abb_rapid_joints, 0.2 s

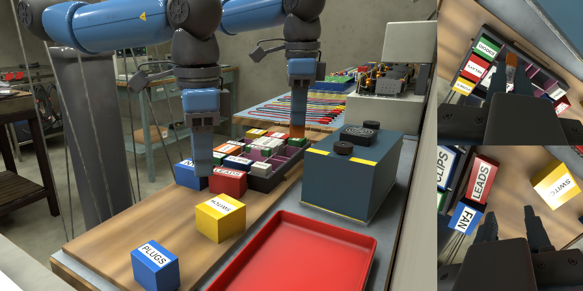R joints -2 -1 95 0 -95 -38, 431 -200 90, 0 0 -100, 65 -76 0, 40. L joints -22 16 78 0 -94 44, 505 46 114, 0 0 -100, 38 -92 0, 15. Torso joints 845. Base. Camera 699 -567 281, -51 79 -34, 85 53 -3
T_ROB_R: MoveAbsJ [-2.5,-0.8,95.2,0.2,-94.6,-38.3], vmax, fine, tool0;
T_ROB_R: g_MoveTo 40.4;
T_ROB_L: MoveAbsJ [-21.9,16.3,77.9,-0.2,-94.1,44.3], vmax, fine, tool0;
T_ROB_L: g_MoveTo 14.5;
Set_torso [845.0];
Set_base [0.0,0.0,0.0];

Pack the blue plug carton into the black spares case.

T_ROB_R: MoveAbsJ [5.3,2.1,91.5,0.2,-93.7,-31.1], vmax, fine, tool0;
T_ROB_L: MoveAbsJ [-26.0,17.9,75.6,0.0,-93.7,33.9], vmax, fine, tool0;
T_ROB_L: g_MoveTo 12.5;
Set_base [-0.1,-0.1,0.0];
